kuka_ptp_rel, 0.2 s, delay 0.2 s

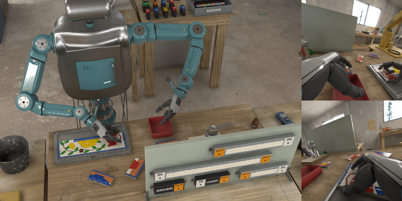R joints 41 29 -76 107 -15 -33 120, 441 64 31, 8 82 -56, 99 0 13, 40, tips 15 8 124, 15 84 126, 6 43 72. L joints 58 90 -84 117 -26 11 155, 419 281 104, 1 -77 -64, -100 -1 0, 50, tips 15 -2 124, 15 -91 125, 6 -44 74. Torso joints 283. Base. Camera 1696 -4 1381, -73 14 -67, 19 98 -1

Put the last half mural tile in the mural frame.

R: PTP_REL {A1 -0.09, A2 0.04, A3 0.01, A4 0.12, A5 -0.07, A6 -0.07, A7 -0.01}
R: GRIP(41.1)
R: SET_thumb({thumb_x -0.7, thumb_y -1.8, thumb_z 0.0})
R: SET_index({index_x 0.0, index_y 3.5, index_z 0.0})
L: PTP_REL {A1 -0.14, A2 0.19, A3 0.00, A4 0.46, A5 1.84, A6 -0.14, A7 -1.55}
L: GRIP(49.5)
